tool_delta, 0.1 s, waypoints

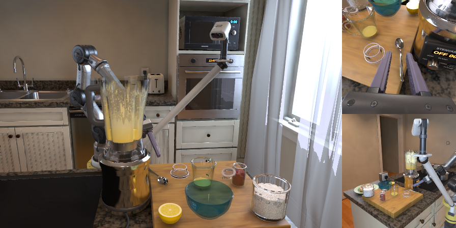R -59 357 802, 41 57 -71, -91 16 -39, 30. Camera 464, 0 25 97, 100 -1 0

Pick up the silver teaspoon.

R498498510501501478500
